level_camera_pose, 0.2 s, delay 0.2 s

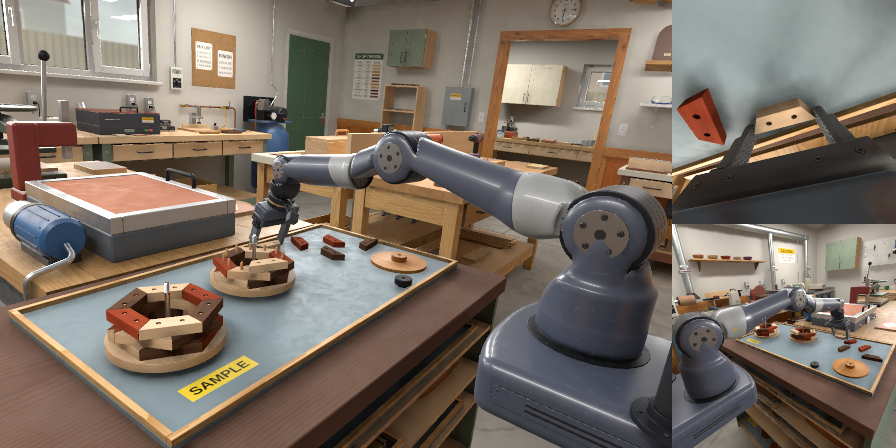R -156 381 1144, -26 93 24, -69 0 -73, 83. Base. Camera 1286, 2 27 96, 100 -7 0
R461595536474593524431500427083 B500500500

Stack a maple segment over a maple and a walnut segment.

R460587530475594525428500430073
